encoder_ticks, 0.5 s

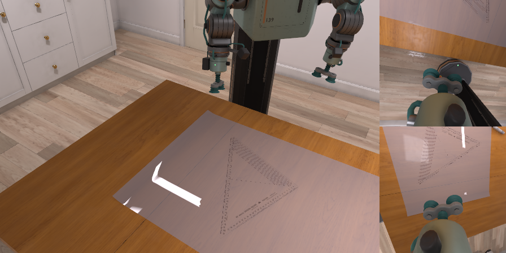R joints 136 -13 -44 108 -42 -16 125, 554 -390 220, 29 -7 -95, 76 -59 27, 40. L joints 127 1 54 90 44 -37 138, 529 -19 209, -1 -15 -99, -74 -67 10, 40. Torso joints 610. Camera 1399 -636 758, -78 15 -61, 19 98 0
3595,1900,1543,3275,1576,1860,3475,40,3493,2059,2660,3076,2547,1630,3615,40,610

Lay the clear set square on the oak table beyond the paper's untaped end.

3458,1916,1661,3108,1666,1915,3525,40,3493,2059,2661,3076,2547,1630,3615,40,610
